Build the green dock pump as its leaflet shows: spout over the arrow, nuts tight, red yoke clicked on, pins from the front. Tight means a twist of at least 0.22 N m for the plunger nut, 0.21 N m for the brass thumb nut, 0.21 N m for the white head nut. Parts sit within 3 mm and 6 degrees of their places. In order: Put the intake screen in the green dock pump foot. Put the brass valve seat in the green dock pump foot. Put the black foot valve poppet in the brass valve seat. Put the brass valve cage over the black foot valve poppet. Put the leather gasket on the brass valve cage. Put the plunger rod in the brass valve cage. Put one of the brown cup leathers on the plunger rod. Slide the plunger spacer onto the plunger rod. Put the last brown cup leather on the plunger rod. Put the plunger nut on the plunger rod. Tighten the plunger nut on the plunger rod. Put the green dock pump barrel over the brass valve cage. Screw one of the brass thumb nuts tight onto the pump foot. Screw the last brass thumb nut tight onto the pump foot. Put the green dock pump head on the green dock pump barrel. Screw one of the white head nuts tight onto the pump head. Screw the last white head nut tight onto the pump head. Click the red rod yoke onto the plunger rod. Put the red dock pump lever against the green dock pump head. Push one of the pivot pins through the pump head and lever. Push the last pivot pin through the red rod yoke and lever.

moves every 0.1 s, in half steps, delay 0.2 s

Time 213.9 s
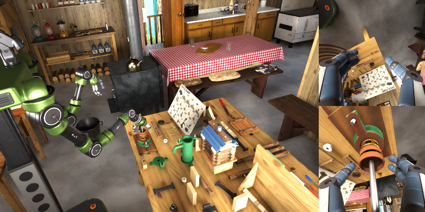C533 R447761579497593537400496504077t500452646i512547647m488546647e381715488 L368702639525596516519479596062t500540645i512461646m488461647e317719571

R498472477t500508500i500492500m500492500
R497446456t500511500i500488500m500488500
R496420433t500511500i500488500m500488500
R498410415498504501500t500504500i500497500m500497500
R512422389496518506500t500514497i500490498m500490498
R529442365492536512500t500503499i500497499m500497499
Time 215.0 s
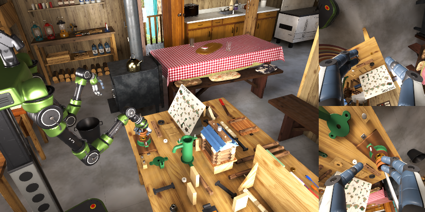C533 R454744547501595532406490532043t500470645i512530646m488530646e380719478 L368702639525596516519479596062t500540645i512461646m488461647e317719571

R564508329485584506500
R562510329486584503500
R560512328485584501500
R557516327487584499500
R555518328488584496500
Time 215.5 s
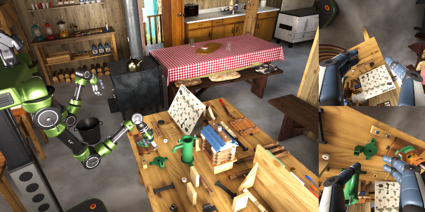C533 R467745515510597521437490577050t500466645i512533647m488533647e383719472 L368702639525596516519479596062t500540645i512461646m488461647e317719571

R553524329486584492500
R552530329488584490500
R550540330486582486500
R547548333488578485500
R544558338489576483500
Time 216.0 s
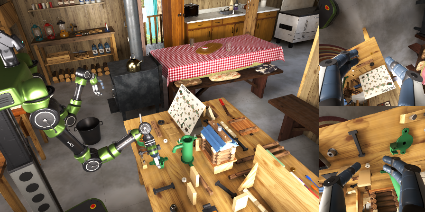C533 R479750482521598506487497599050t500466645i512533647m488533647e387719467 L368702639525596516519479596062t500540645i512461646m488461647e317719571

R540566344489572483500
R533572360491566482500
R526572379493558481500
R519566401496548482500
R512558423497538486500
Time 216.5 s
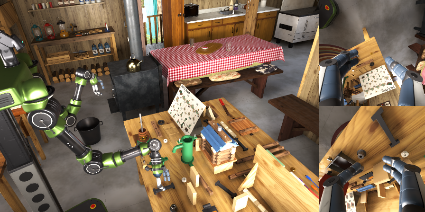C533 R487762452529595487535502594050t500466645i512533647m488533647e392718461 L368702639525596516519479596062t500540645i512461646m488461647e317719571

R505538451
R501520474498512494500
hold
R499500496499502498500
hold
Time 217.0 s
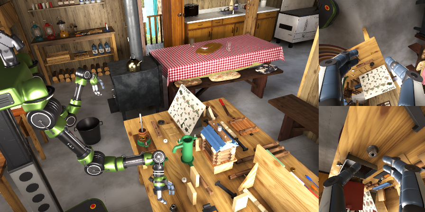C533 R490771440533592479553500585050t500466645i512533647m488533647e395717458 L368702639525596516519479596062t500540645i512461646m488461647e317719571

hold
hold
hold
R498498501
R499498503
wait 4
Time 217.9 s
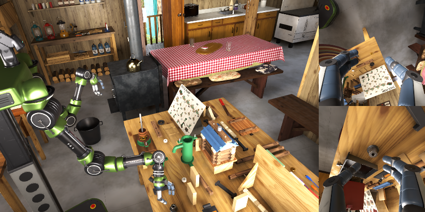C533 R490771440533592479553500585050t500466645i512533647m488533647e395717458 L368702639525596516519479596062t500540645i512461646m488461647e317719571

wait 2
R505522496
R512546491
R519564489
R521566488
R519560489
R517552489
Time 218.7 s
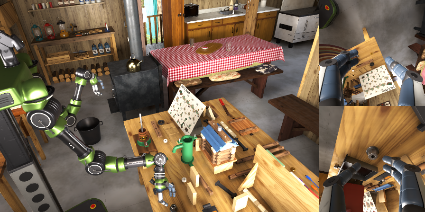C533 R492776439533592479553500585050t500466645i512533647m488533647e397716458 L368702639525596516519479596062t500540645i512461646m488461647e317719571

R514544491
R510534492
R504522494
hold
hold
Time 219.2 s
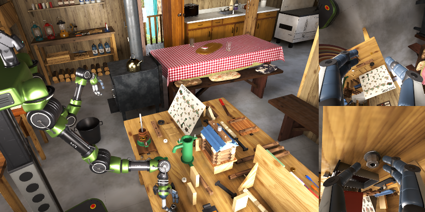C533 R495787437533592479553500585050t500466645i512533647m488533647e403713458 L368702639525596516519479596062t500540645i512461646m488461647e317719571

hold
hold
Rt500508500i500492500m500492500
Rt500512500i500488500m500488500
Rt500512500i500488500m500488500
Rt500502500i500498500m500498500
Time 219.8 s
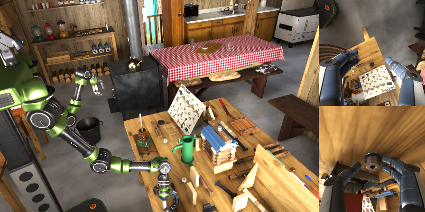C533 R496788437533592479553500585043t500469645i512529647m488530647e404712458 L368702639525596516519479596062t500540645i512461646m488461647e317719571

Rt500511496i500491497m500491497
Rt500521491i500483494m500483494
Rt500528487i500477491m500477491
Rm500478492
Rt500524489i500481493
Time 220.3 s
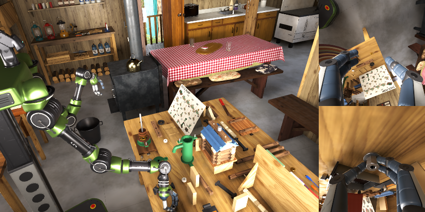C533 R496789437533592479553500585022t500481643i512519645m488520646e404712458 L368702639525596516519479596062t500540645i512461646m488461647e317719571

Rt500523490
Rt500522490i500482493m500479492
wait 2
R497478499t500521491i500483494m500480493
R498456501500498500500
R498426507501494504500
R495406521502484510500
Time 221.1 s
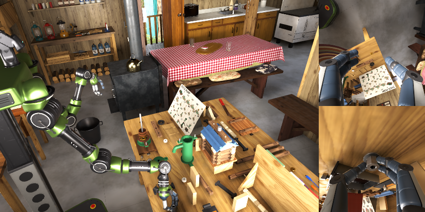C533 R496786437533592479553500585021t500481643i512518645m488520646e403713458 L368702639525596516519479596062t500540645i512461646m488461647e317719571

R492390552504464522500t500520492
R485386585508442533500i500484494m500481493
R478390613512426538500t500519492
R472396630517420539500
R468406642520416535500
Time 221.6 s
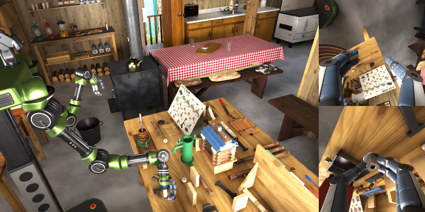C533 R495769445525596488535503594021t500481643i512518646m488520646e401714459 L368702639525596516519479596062t500540645i512461646m488461647e317719571

R465412647523416532500
R462418651523414528500
R460420651524414523500
R457424653524412519500
R455426653525410514500
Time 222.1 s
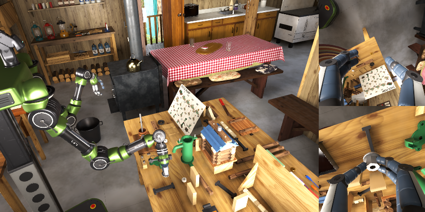C533 R487751476502599510475491596021t500481643i512518646m488520646e400713466 L368702639525596516519479596062t500540645i512461646m488461647e317719571

R453426654525408510500t500518493i500485494m500482493
R453426654524408506500
R451426655523408504500
R447428654523410500500
R444428653524412495500
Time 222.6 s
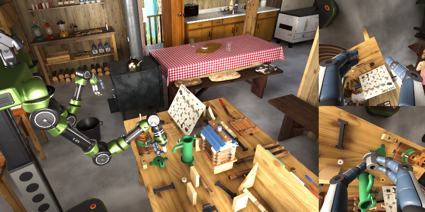C533 R479738503486597520430476568021t500481643i512518645m488520646e400712472 L368702639525596516519479596062t500540645i512461646m488461647e317719571

R442428654524414491500
R441428652524416489500
R440430653525420486500
R439428651526424484500
R436428650525428482500
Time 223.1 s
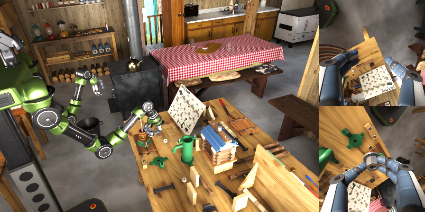C533 R467723536476594523404474509021t500481644i512518645m488520646e401709483 L368702639525596516519479596062t500540645i512461646m488461647e317719571

R436428648526432479500
R436430643526438479500
R440436631525448482500
R445440616523456483500
R453450597520466486500
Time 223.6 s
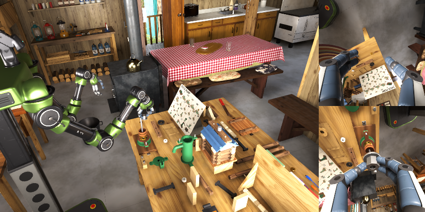C533 R456711562477594527407487466021t500481644i512518645m488520646e400706492 L368702639525596516519479596062t500540645i512461646m488461647e317719571

R462458576517474487500
R475472548
R488482524507492495500
R495492508504496499500
hold
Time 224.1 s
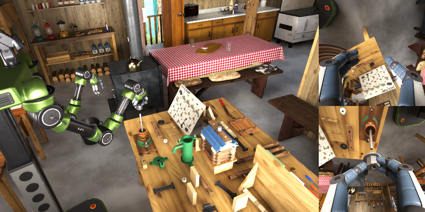C533 R449703579479592532415499447021t500481644i512518645m488520646e398703499 L368702639525596516519479596062t500540645i512461646m488461647e317719571

hold
hold
hold
hold
R498498494
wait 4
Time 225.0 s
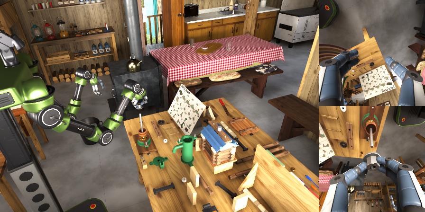C533 R448703579479592533416500446021t500481644i512518645m488520646e398703499 L368702639525596516519479596062t500540645i512461646m488461647e317719571

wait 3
R499526496
R498552494499500503500
R498570494
R499566496
R499554496
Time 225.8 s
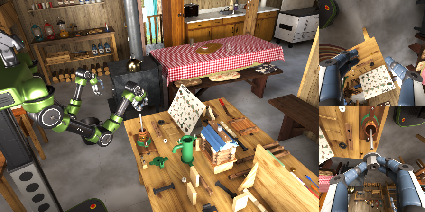C533 R448708579478592533416500446021t500481644i512518645m488520646e397704498 L368702639525596516519479596062t500540645i512461646m488461647e317719571

R499538496
R499534496
R499534496
R499542498
R499550498
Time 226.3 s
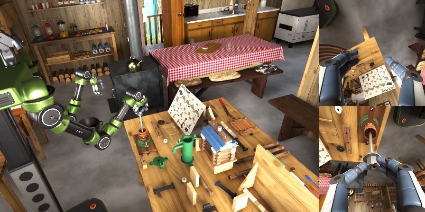C533 R448718579478592532416499446021t500481644i512518645m488520646e395707495 L368702639525596516519479596062t500540645i512461646m488461647e317719571

R499566496
R499578496
R499590496
R499596496
R499598496
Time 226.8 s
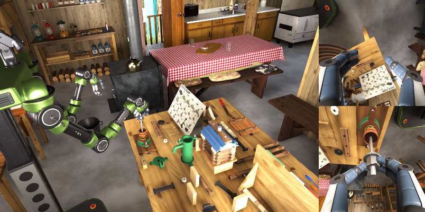C533 R448729579478592532416499446021t500481644i512518645m488520646e392710492 L368702639525596516519479596062t500540645i512461646m488461647e317719571

R499594496
R499580496
R499562496
R499546496
R499534498
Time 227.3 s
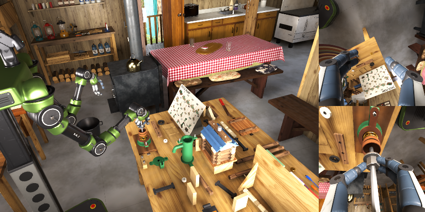C533 R448748579478592532416499446021t500481644i512518645m488520646e389712489 L368702639525596516519479596062t500540645i512461646m488461647e317719571

hold
R499510498
Rm500481492
hold
hold
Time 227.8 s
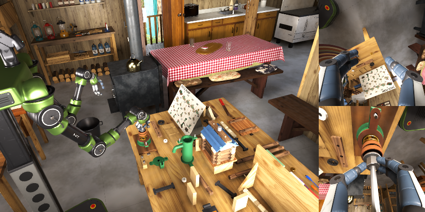C533 R448753579478592532416499446021t500481644i512518645m488520646e388713488 L368702639525596516519479596062t500540645i512461646m488461647e317719571

hold
R499502496
R499506496
R499510496
R499512498
R499514498
R499512498
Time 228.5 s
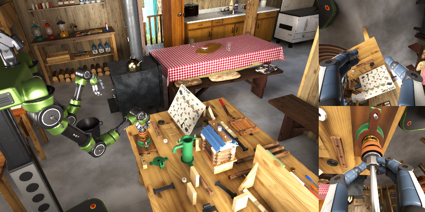C533 R448755579478592532416499446021t500481644i512518645m488520646e388713487 L368702639525596516519479596062t500540645i512461646m488461647e317719571

R499508498
R499498498
hold
hold
hold
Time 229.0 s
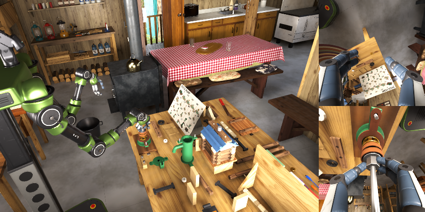C533 R448756579478592533416499446021t500481644i512518645m488520646e388713487 L368702639525596516519479596062t500540645i512461646m488461647e317719571

R499498496
hold
R499498498502504499500
R499496498501516497500
R499496498501538497500
R497498497501574497500
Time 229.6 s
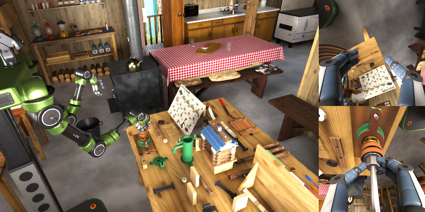C533 R448756579478592533416499446021t500481644i512518645m488520646e388713487 L368702639525596516519479596062t500540645i512461646m488461647e317719571

R494498496502606499500
R492498496501626497500
R492498496501636497500
R493498498501640497500
R494496500501642497500
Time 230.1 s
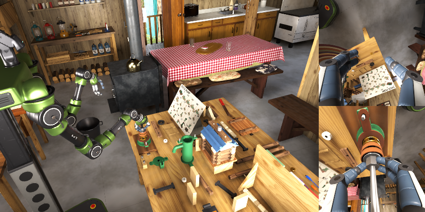C533 R448756579495592539400499491021t500481644i512518645m488520646e381716486 L368702639525596516519479596062t500540645i512461646m488461647e317719571

R494498502499642498500
R494496502499636498500
R494496502497622499500
R496496500497596499500
R497496497497562499500
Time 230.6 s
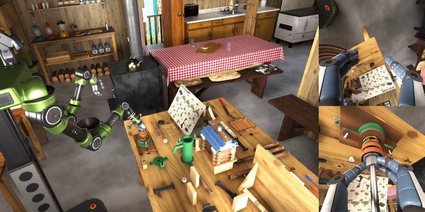C533 R447756579528592527432499574021t500481644i512518645m488520646e380710499 L368702639525596516519479596062t500540645i512461646m488461647e317719571

hold
hold
hold
hold
R499496496
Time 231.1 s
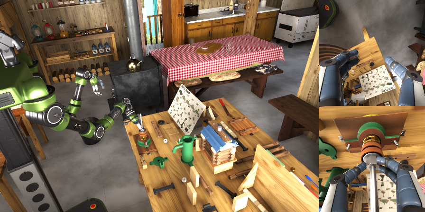C533 R447756579538592512470500595021t500481644i512518645m488520646e384702510 L368702639525596516519479596062t500540645i512461646m488461647e317719571

R499496496501498502500t500512496i500491497m500488496
R500496496501492502500t500502500i500498500m500498500
R502496495501472502500t500499500i500501500m500501500
R504498494501434502500t500498500i500502500m500502500
R506498493501396502500t500497499i500503499m500503499
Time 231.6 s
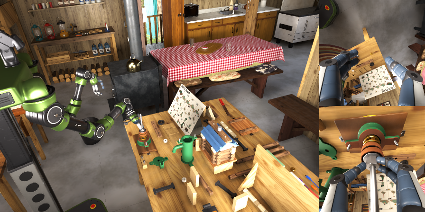C533 R447756579537592513468500595023t500479644i512519646m488521646e384702510 L368702639525596516519479596062t500540645i512461646m488461647e317719571

R507498491502372499500t500495500i500505500m500505500
R507498491501360497500t500494500i500507500m500505500
R508496493503356497500t500495501i500506501m500504501
R507496495503356497500
R508496499503356497500t500499501
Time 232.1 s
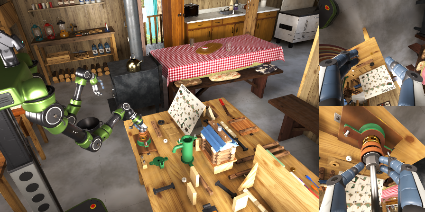C533 R448756579518593533414498551035t500473644i512525646m488526646e380712496 L368702639525596516519479596062t500540645i512461646m488461647e317719571

R508496499505362496500m500501500
R509496501505378496500
R509496501506404498500
R504496500506438498500
R502496499
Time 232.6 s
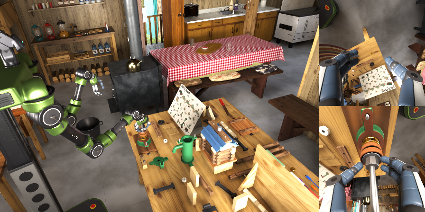C533 R448756579485592535407499463040t500471645i512528646m488528647e384715487 L368702639525596516519479596062t500540645i512461646m488461647e317719571

hold
hold
R499498498
hold
R500498500500502500500t500506500i500494500m500495500
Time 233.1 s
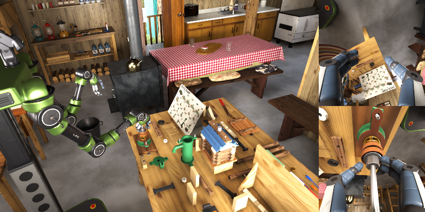C533 R449756579479592533416500445040t500471645i512528646m488528647e388713487 L368702639525596516519479596062t500540645i512461646m488461647e317719571

R498500501498504501500t500510500i500490500
R497500499498508501500t500505500i500494500m500495500
R497500499498516501500t500505500i500496500m500495500
R497500497500536500500t500500501i500501500m500495500
R494500496500570500500t500502500i500498500m500499500
R492500495500604500500t500512495i500491497m500492497
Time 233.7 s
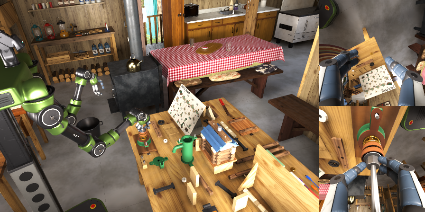C533 R449756579480592533414500449027t500478645i512522647m488522647e387713487 L368702639525596516519479596062t500540645i512461646m488461647e317719571

R490498495500626500500t500520491i500484495m500486495
R490496497499636498500
R493496498499640496500
R492496501499642496500m500486495
R492496501499642496500
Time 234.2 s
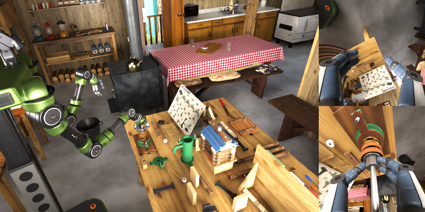C533 R448756579501592538400498509022t500481645i512519646m488520646e381715488 L368702639525596516519479596062t500540645i512461646m488461647e317719571

R493496503499636496500t500517493
R494494502497620497500
R496494501497596497500
R496494500497562499500
hold
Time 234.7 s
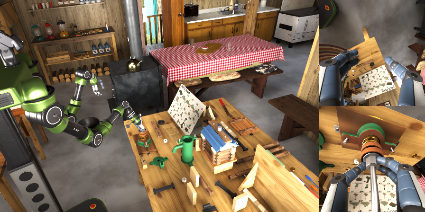C533 R447756579532592522445499584022t500481645i512519646m488520646e382707504 L368702639525596516519479596062t500540645i512461646m488461647e317719571

R499494496
hold
hold
hold
hold
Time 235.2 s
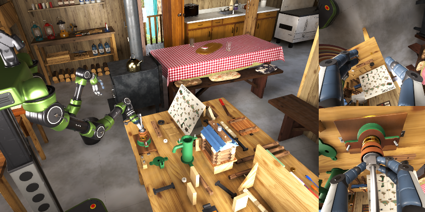C533 R447756579537592512470500595022t500481645i512519646m488520646e384701510 L368702639525596516519479596062t500540645i512461646m488461647e317719571

hold
R499492498
Rt500513495i500491497m500490497
Rt500512496i500492498m500491497
hold
hold
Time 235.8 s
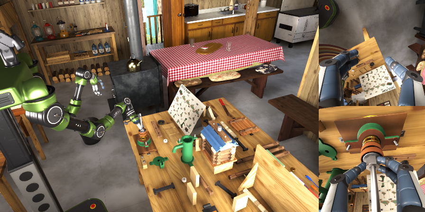C533 R447756579537592512470500595022t500481645i512519646m488520646e384701511 L368702639525596516519479596062t500540645i512461646m488461647e317719571

R499492496499494498500t500507498i500495499m500494499
R500492494499482498500t500501500i500499500m500499500
R502492493499446498500t500499500i500501500m500501500
R504494492502406499500t500498500i500502500m500502500
R505498490500376500500t500497499i500504499m500504499
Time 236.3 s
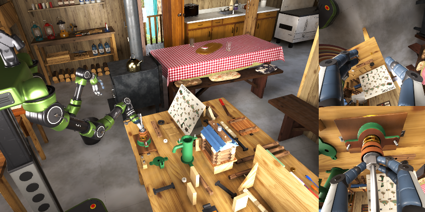C533 R447756579537592512467500594024t500480645i512520647m488521647e384702510 L368702639525596516519479596062t500540645i512461646m488461647e317719571

R507500491500362500500t500495500i500506500m500506500
R505500492499358498500t500494500
R509498495501356497500
R507498495503356497500i500502500
R508496499504358499500
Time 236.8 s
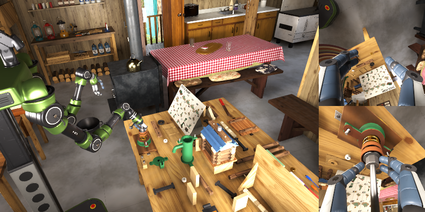C533 R448755579517593534412499547035t500474645i512526646m488526646e380713494 L368702639525596516519479596062t500540645i512461646m488461647e317719571

R508496499504374499500
R509496501506394498500
R506496500506428498500
hold
hold
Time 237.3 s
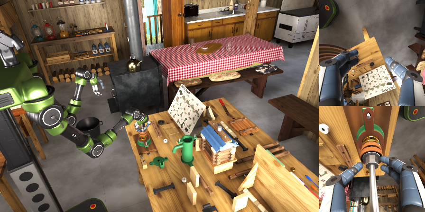C533 R448755579484593534408499461039t500471645i512528646m488527647e385714487 L368702639525596516519479596062t500540645i512461646m488461647e317719571

hold
hold
hold
R499502498498502501500t500504500i500496500m500496500
R500506500498506501500t500510500m500495500
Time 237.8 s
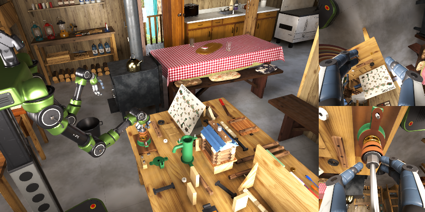C533 R449755579479592533416501446039t500471645i512528646m488527647e387713487 L368702639525596516519479596062t500540645i512461646m488461647e317719571

R497506499498514501500t500504500i500496500m500495500
R497504499500528500500t500504500i500496500m500495500
R494502496500560500500t500503500i500496500m500495500
R493500494500594500500i500496500
R492498495500620500500t500504499m500496499
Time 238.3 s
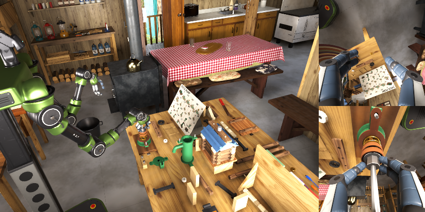C533 R449756579481592533413500451028t500477645i512523646m488522647e387714487 L368702639525596516519479596062t500540645i512461646m488461647e317719571

R492498495499634498500t500514495i500491497m500489496
R492496496499640496500t500523490i500485494m500483493
R491496499499642496500t500520491i500486495m500486495
R492496501499642496500
R492496501499640496500t500518493
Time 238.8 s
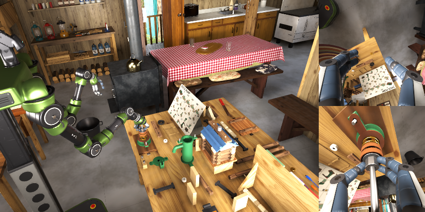C533 R448756579506593537402498521022t500480645i512519646m488519646e380715489 L368702639525596516519479596062t500540645i512461646m488461647e317719571

R494496500498626494500
R494494500497606497500
R496494500497570497500
hold
hold
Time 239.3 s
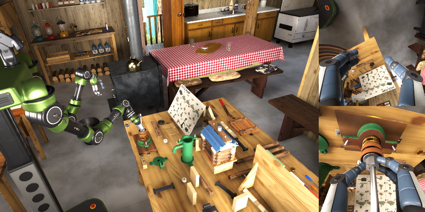C533 R447757579534592518454499589022t500480645i512519645m488519646e382705506 L368702639525596516519479596062t500540645i512461646m488461647e317719571

R498496494500506500500
R499496496i500488497m500487496
Rt500517493
hold
hold
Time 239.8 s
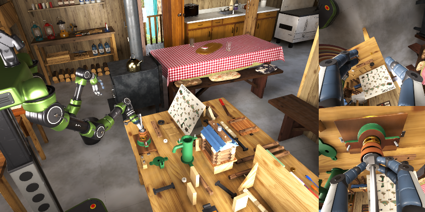C533 R447756579537592512469500595022t500480645i512519645m488519646e384701510 L368702639525596516519479596062t500540645i512461646m488461647e317719571

hold
hold
R499498498t500516494i500489497m500488496
hold
Rt500515494
Ri500490497
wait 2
R500496496499494498500t500508498i500495499m500494499
R500494494499482498500t500501500i500500501m500499500
R502494493499446498500t500499500i500501500m500501500
R504496492500408500500t500498500i500503500m500503500
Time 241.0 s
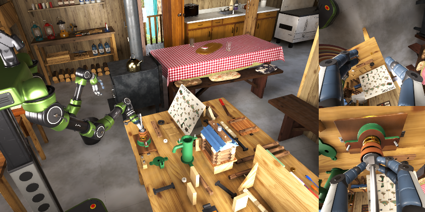C533 R447756579537592512468500595023t500479645i512519646m488519647e384701511 L368702639525596516519479596062t500540645i512461646m488461647e317719571

R505496492500378500500t500497499i500503499m500504499
R507496491500364500500t500494500i500506500m500507500
R505496492501358497500t500494500
R508498493501356497500
R507498495501356497500t500498500i500502501
